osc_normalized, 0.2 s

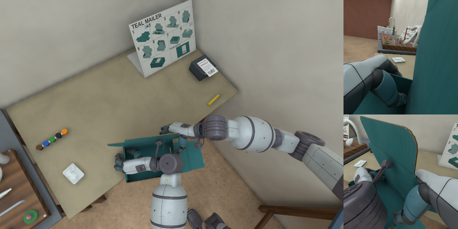R 546 -71 104, -18 42 -89, 98 10 -15, 74, tips 22 21 153, 29 120 155, 6 109 154. L 653 112 36, 70 4 -71, -3 -100 -8, 30, tips 19 -30 153, 30 -79 155, 6 -82 154. Base. Camera 456 173 950, 22 -37 -90, -62 -76 16

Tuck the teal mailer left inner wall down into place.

[0.000, 0.000, 0.000, 0.000, 0.000, 0.000, 0.01, 0.000, 0.000, 0.000, 0.000, 0.000, 0.000, 0.000, 0.000, 0.000, 0.002, -0.004, -0.001, 0.018, -0.005, -0.047, 0.53, 0.000, 0.000, 0.000, 0.000, 0.000, 0.000, 0.000, 0.000, 0.000, 0.000, 0.000, 0.000]
